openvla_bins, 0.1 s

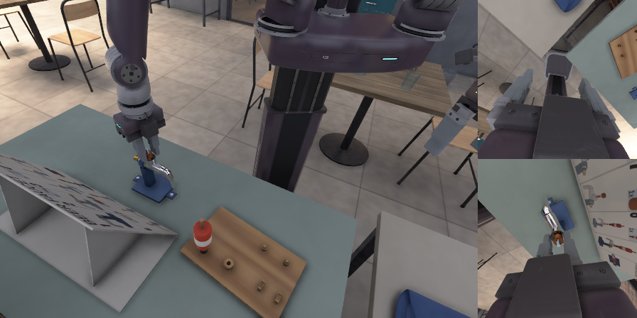R -228 -17 620, -7 71 70, -68 48 -56, 25. L 412 -25 461, -7 71 70, -99 5 -15, 94. Base. Camera 583, 7 -71 -70

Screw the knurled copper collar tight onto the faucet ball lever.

128 128 128 129 128 127 0 128 128 128 128 128 128 255 128 128 128
